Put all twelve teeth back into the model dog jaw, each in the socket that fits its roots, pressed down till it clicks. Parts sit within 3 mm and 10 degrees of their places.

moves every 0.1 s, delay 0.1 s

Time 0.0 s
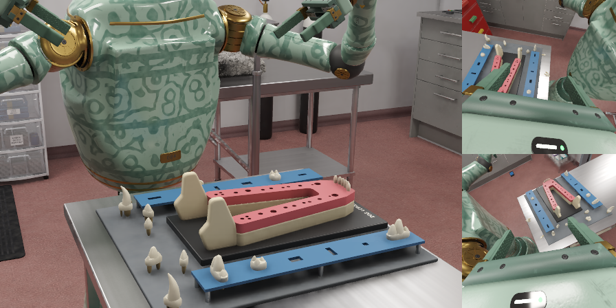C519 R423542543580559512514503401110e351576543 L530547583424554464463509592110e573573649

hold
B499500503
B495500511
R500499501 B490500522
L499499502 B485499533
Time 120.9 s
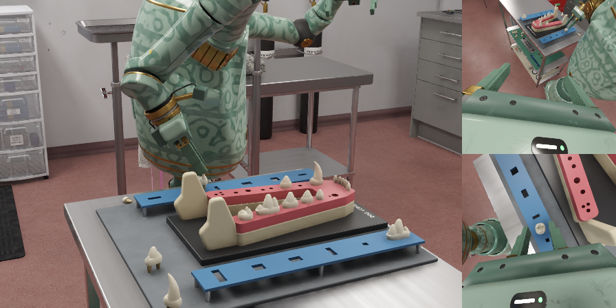C519 R485612554549586509517500402038e509514542 L581547693478554419405509531110e558572770

R501512501
R500510501
R500506500
R500503500
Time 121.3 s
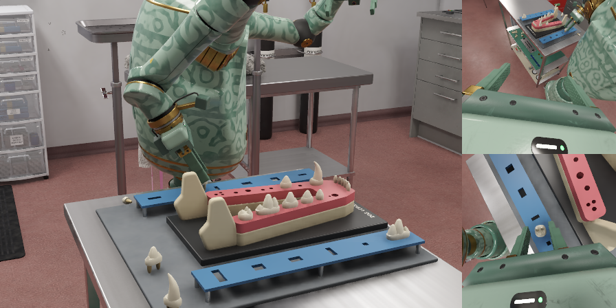C519 R486616555550586508515500401038e507516540 L581547693478554419405509531110e558572770

hold
hold
R499500500500500500462
hold
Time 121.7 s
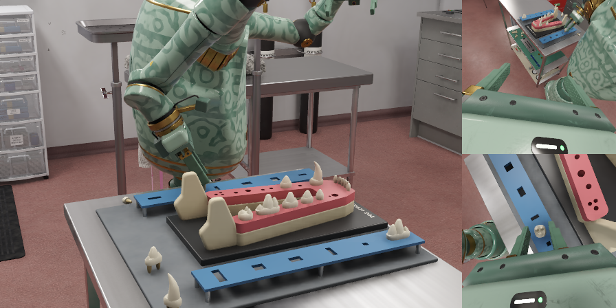C519 R486617555550586508515500401038e507517540 L581547693478554419405509531110e558572770

hold
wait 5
R501500500
hold
hold
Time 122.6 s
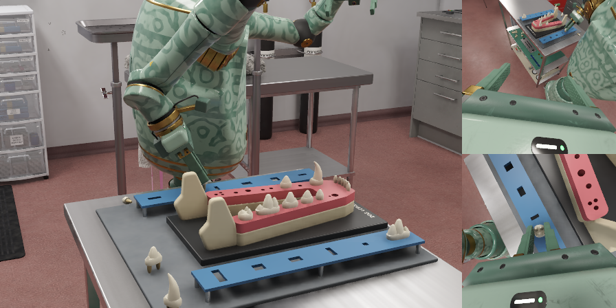C519 R486617555550586508515500401021e507517540 L581547693478554419405509531110e558572770

hold
R500495500
R500490500
R499486500
R499484499
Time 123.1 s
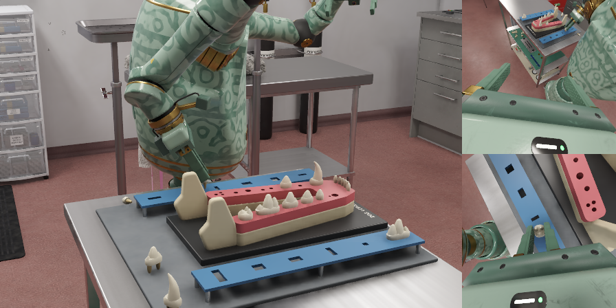C519 R487615554550586508515500401021e508516541 L581547693478554419405509531110e558572770

R502483495500498500500
R505484488500496500500
R509485474500491500500
R513487463500487500500
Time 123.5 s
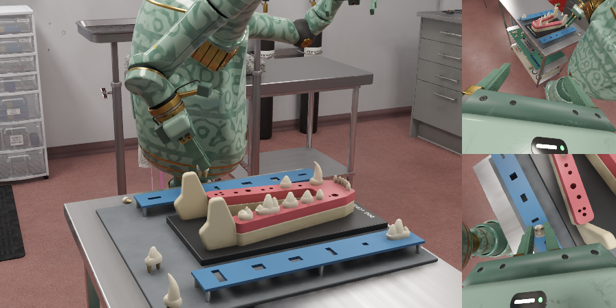C519 R487609552549587509518500402021e512511546 L581547693478554419405509531110e558572770

R515492459500486500500
R515498460499487499500
R512503468499490499500
R508506479500493499500
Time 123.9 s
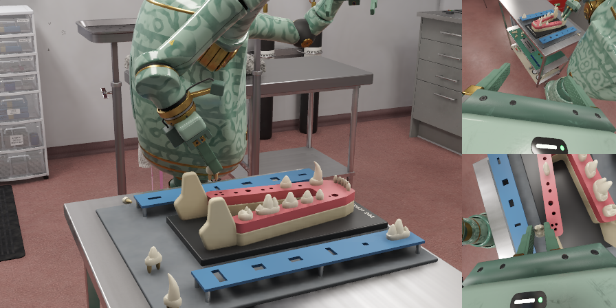C519 R494605536546587519536501407021e517510549 L581547693478554419405509531110e558572770

R503505490
R500502497499499500500
hold
R500500501
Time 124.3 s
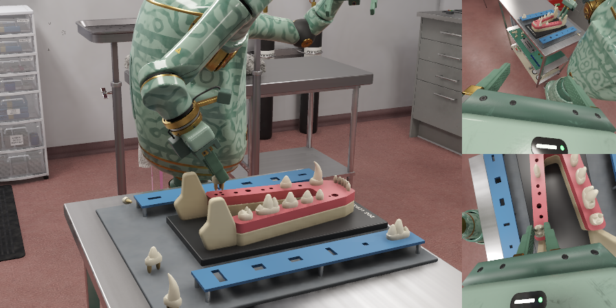C519 R496607531546586522542501409021e517512547 L581547693478554419405509531110e558572770

hold
R500502500
R500504500
R500506500
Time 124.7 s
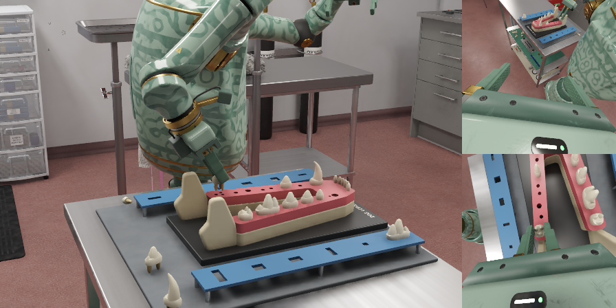C519 R496607531546586521542500409021e517512547 L581547693478554419405509531110e558572770

R500506500
R499505500
R499505501
R499506501
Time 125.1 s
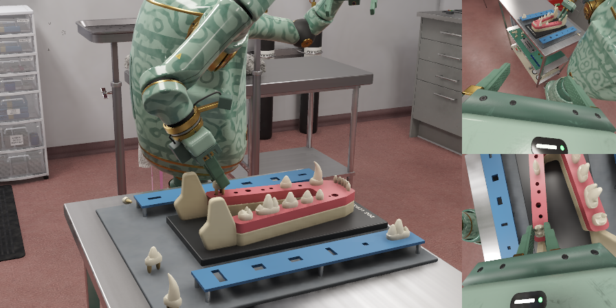C519 R497610531546586521542500409021e517514546 L581547693478554419405509531110e558572770

R500506500
R500505500
R500505500
R500506501
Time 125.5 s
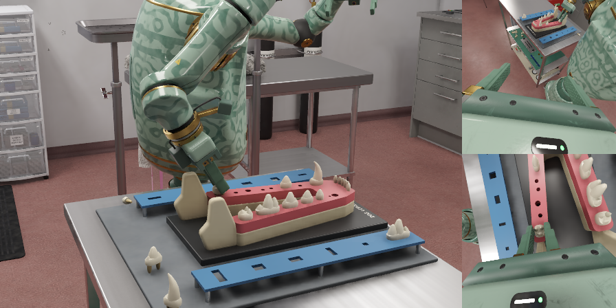C519 R497612531546586521542500409021e517515545 L581547693478554419405509531110e558572770

R500506500
R500508500
R500511500
R500501499500500500500
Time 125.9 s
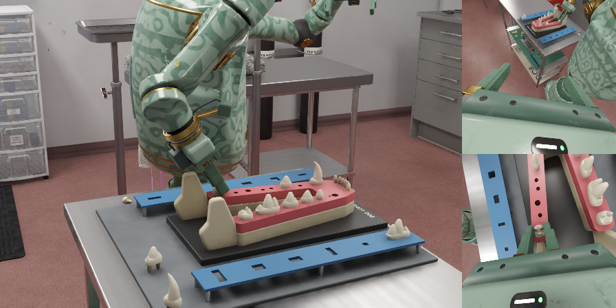C519 R496613531546586521542500409021e516516544 L581547694478554419405509531110e558572770

R500500500
hold
hold
hold
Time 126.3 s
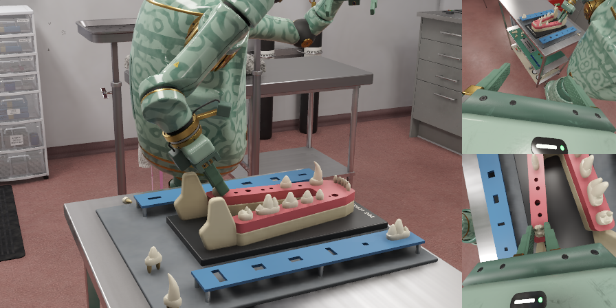C519 R496613531546586521542499409021e516516544 L581547693478554419405509531110e558572770

hold
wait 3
R500499501501499501500
R500499501501499501510
R500499501501500501509
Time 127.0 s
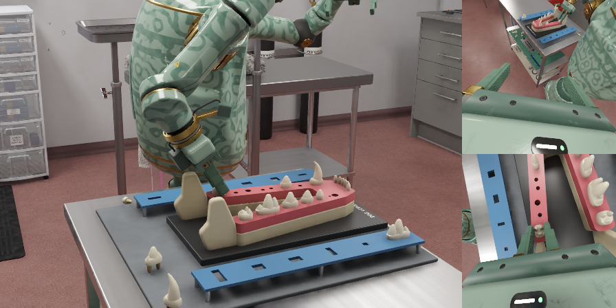C519 R496613531546586521542500409021e516516544 L581547693478554419405509531110e558572770

hold
R499500500500500500500
hold
hold
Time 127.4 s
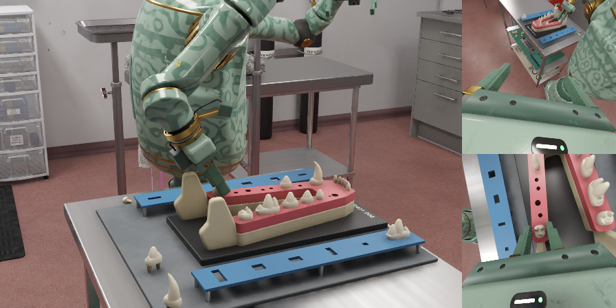C519 R496613531545586521542500409030e517516544 L581547693478554419405509531110e558572770

R500498500500499500500
R499489499500497500500
R498478497500494500500
R496468493500486500500
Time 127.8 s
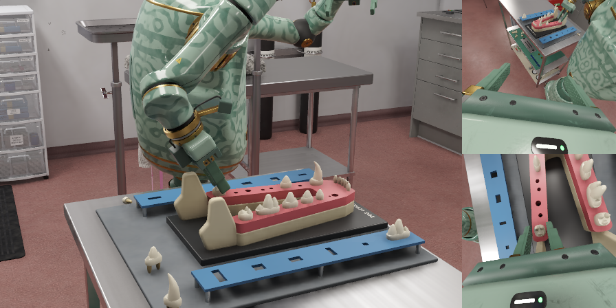C519 R496610531545587523545501411030e517515545 L581547693478554419405509531110e558572770

R494466488500478500500
R492474485500472500500
R491487485500470501500
R491495485499469501500
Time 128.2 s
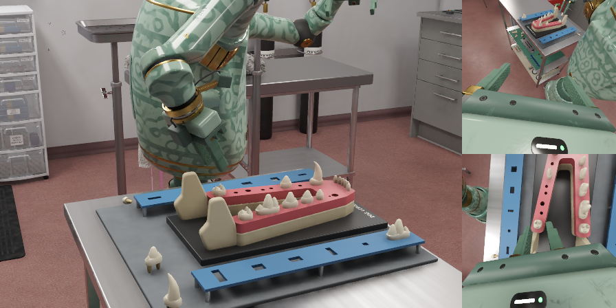C519 R494598526534587536571501430030e515509549 L581547693478554419405509531110e558572770

R492499485499469500500
R491502484499469500500
R491504484499468500500
R491506484499469500500
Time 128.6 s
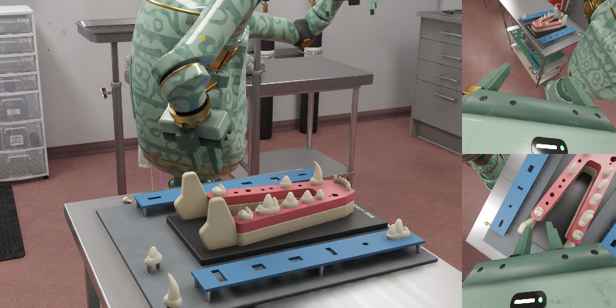C519 R491598519515588546595501468030e512510546 L581547693478554419405509531110e558572770

R491507484499468500500
R492507484499469500500
R491507485499469500500
R491506485498469499500
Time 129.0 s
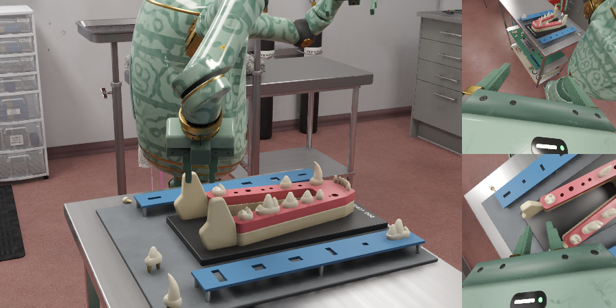C519 R487601513494588547599500513030e511513544 L581547693478554419405509531110e558572770

R491506484498468499500
R492507484499468499500
R492507484499468499500
R491507485499469499500
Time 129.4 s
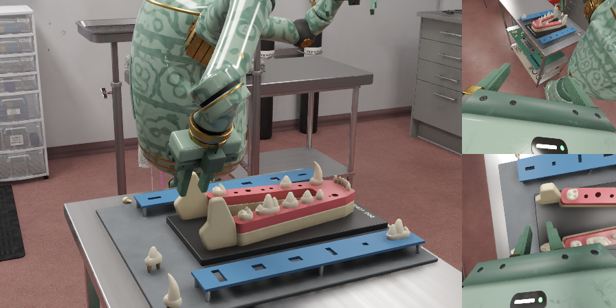C519 R484604506475589538583500556030e512514543 L581547693478554419405509531110e558572770

R491507485499469499500
R491507485499469499500
R492507485499469498500
R492507485499469498500
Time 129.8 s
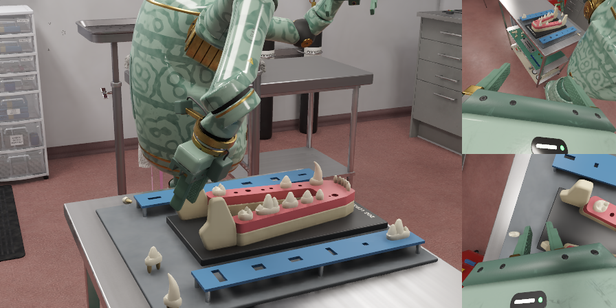C519 R480607500462590522550500587030e511514543 L581547693478554419405509531110e558572770

R492507485500469498500
R492507484500469498500
R492507484500469498500
R492507485500469498500
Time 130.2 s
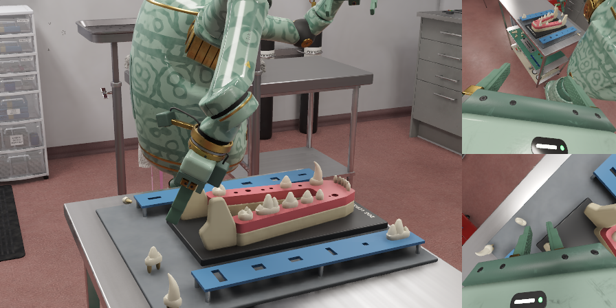C519 R477610493459591504507499600030e509512544 L581547693478554419405509531110e558572770

R492508485500468498500e482495499
R491508485500469498500e479496498
R492508486500469498500e478497497
R492507486500471499500e478498497
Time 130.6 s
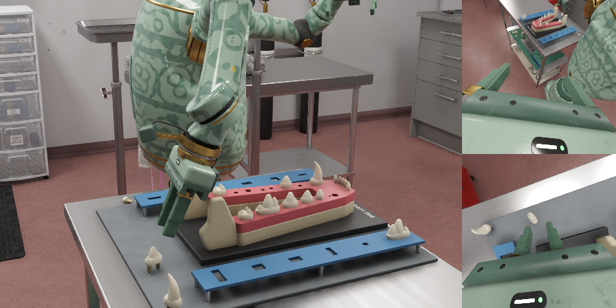C519 R473613486463592486462499593030e501510543 L581547693478554419405509531110e558572770

R494506488501474499500e478500497
R495505491501480499500
R496503493500486499500
R498502496500493499500
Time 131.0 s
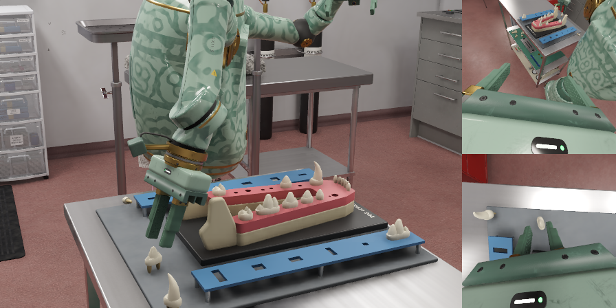C519 R471616482471593476433498575030e492510542 L581547693478554419405509531110e558572770

hold
hold
hold
R495504501499500500500
R492509501
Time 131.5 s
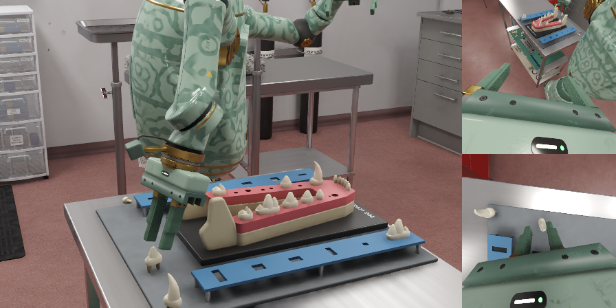C519 R471616481472593475431499572030e490510542 L581547693478554419405509531110e558572770

R493513501
R497514500
R498511500
R500507500
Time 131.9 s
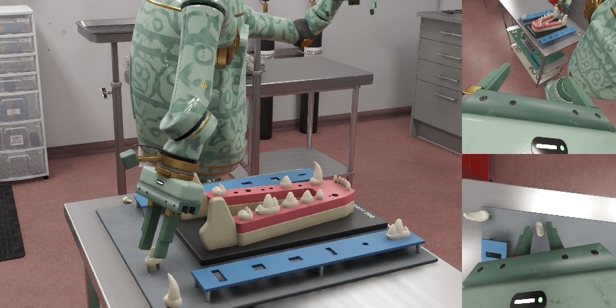C519 R468621481472593474431499572030e490513540 L581547693478554419405509531110e558572770

R500503500
hold
hold
R500500500499500499470
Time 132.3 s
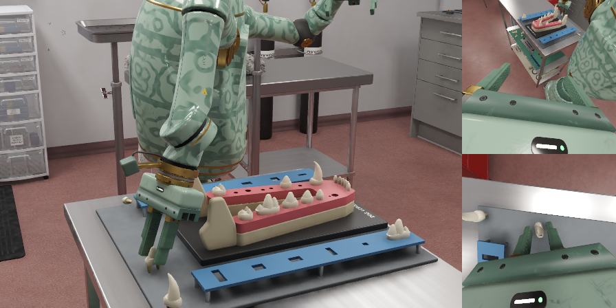C519 R468623481472593474431499572030e490515539 L581547693478554419405509531110e558572770

hold
R499500500500500500500
hold
hold
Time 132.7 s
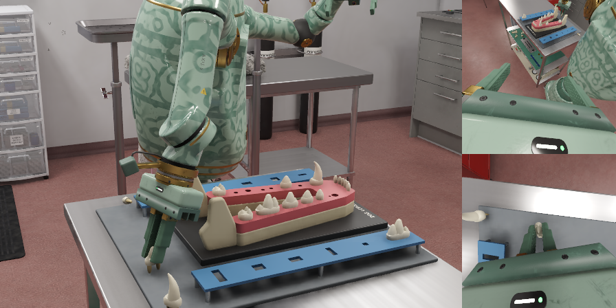C519 R468623481473593473431500572014e490515539 L581547693478554419405509531110e558572770

hold
hold
R502490503501497500500
R505480506503493500500
R510475512506485500500
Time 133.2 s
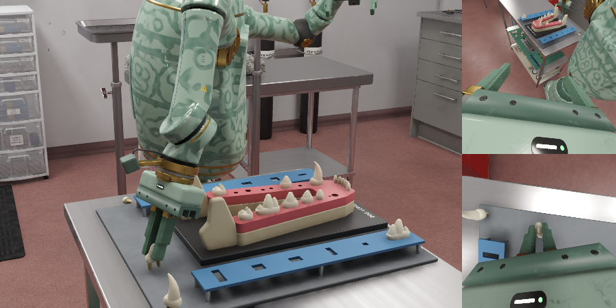C519 R469621482473593474428499570014e490514539 L581547693478554419405509531110e558572770

R514475517510478500500
R517475520511473500500
R519473521511470499500
R519473522510470498500
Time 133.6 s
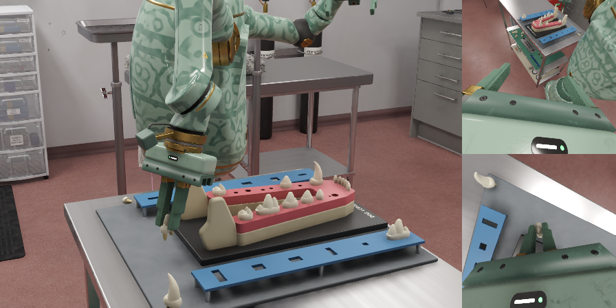C519 R475610489480596478410491543014e483504547 L581547693478554419405509531110e558572770

R519474522510470498500
R516480519508475498500
R513485515506479498500
R513488513506481498500e467503510
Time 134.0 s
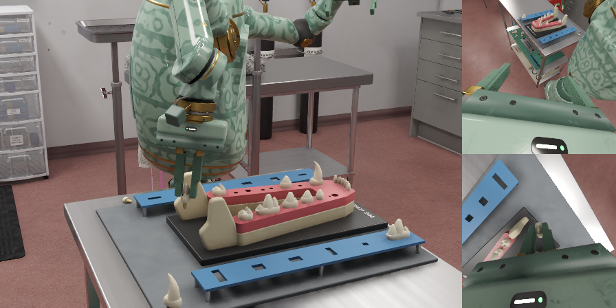C519 R482600497490598484401490504014e473497555 L581547693478554419405509531110e558572770

R514491515505479498500e450516506
R516497517505474497500e450522503
R519501520505470496500e464520501
R521505522505469495500e478515500
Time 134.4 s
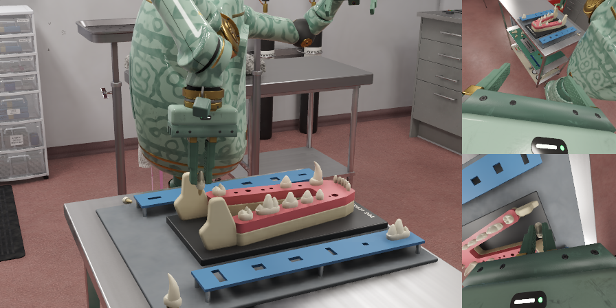C519 R488597504497599489405494470014e456501559 L581547693478554419405509531110e558572770

R521505523505468495500e485512500
R520505522504468494500
R519505522503469493500
R519506522502469493500
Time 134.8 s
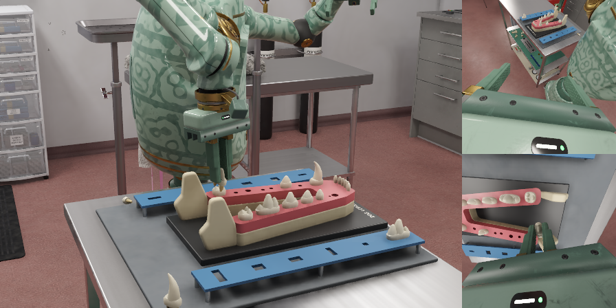C519 R496599513507600496428503430014e449507559 L581547693478554419405509531110e558572770

R520505523501469493500
R520505523501469492500
R519505522500469491500
R519505522499469491500
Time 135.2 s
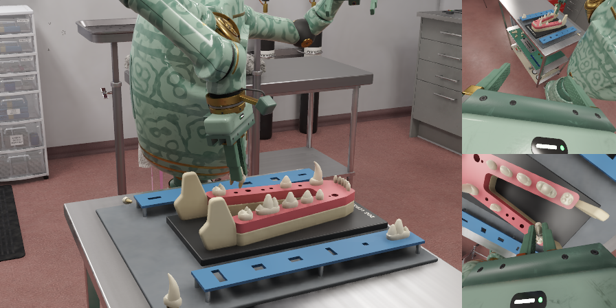C519 R505602522517598504466509406014e445512558 L581547693478554419405509531110e558572770

R519505522498469490500
R520505522497470490500
R519505522497471490500e491519494
R517505521496473490500
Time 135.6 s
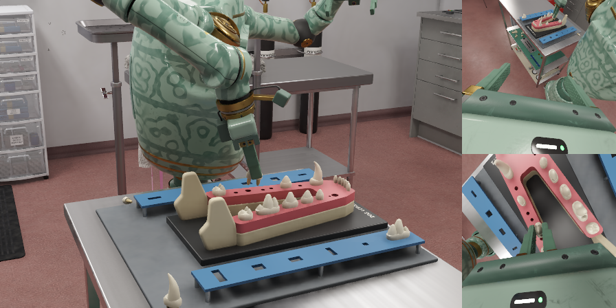C519 R513604531527596510512507401014e441518556 L581547693478554419405509531110e558572770

R514504517497478491500
R510503512498484493500
R506502507499490496500
R502501503
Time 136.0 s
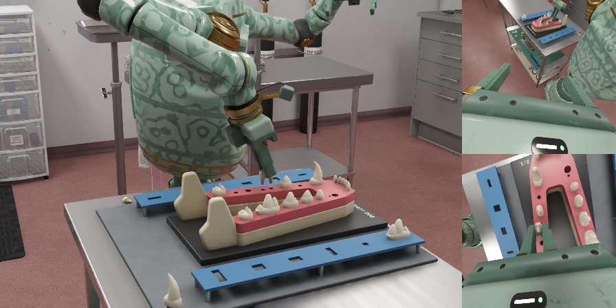C519 R518606538534593515540501408014e439524554 L581547693478554419405509531110e558572770

hold
hold
R500500500500501500500
R499502498500503500500
R498504497500505500500
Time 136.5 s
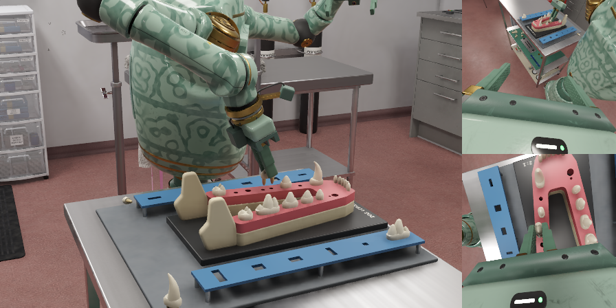C519 R518607538534593516541500409014e439525554 L581547693478554419405509531110e558572770

R499505497
R499505499
R500505500
R500505500
